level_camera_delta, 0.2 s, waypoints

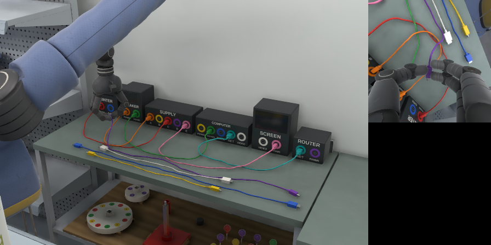R -296 737 1624, 2 100 -5, -91 0 -41, 3, tips 0 -15 159, 15 10 160, -15 12 160. Base. Camera 824, -1 42 91, 100 2 0

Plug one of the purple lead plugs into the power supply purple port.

R543500496499518499497t500522484i500481488m500480487 B500500500
